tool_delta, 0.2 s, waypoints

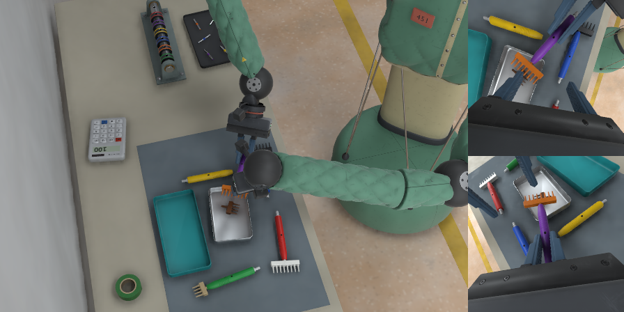R -9 1503 1006, -17 72 -67, -97 -1 24, 17. L 14 1476 905, -10 93 35, 96 0 28, 85. Camera 1555, -2 83 56, 100 2 0

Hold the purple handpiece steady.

R500478500513500487483 L500509495494493516503
